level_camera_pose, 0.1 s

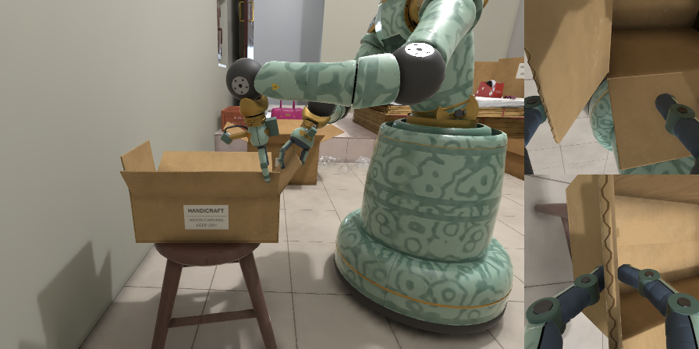R 59 190 646, -48 79 -38, -85 -53 -2, 2, tips 0 -5 96, 0 8 97. L 11 167 546, 21 95 22, -3 -22 97, 50, tips 0 30 96, 0 -31 97. Camera 613, 1 31 95, 100 -2 0
R515548412452579462415447498002t500500500i500500500 L503542386521595522497478597050t500500500i500500500

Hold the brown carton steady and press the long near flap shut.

R515548412452579462415447498000t500511493i500482489 L503539393521595522497478598050i500501500
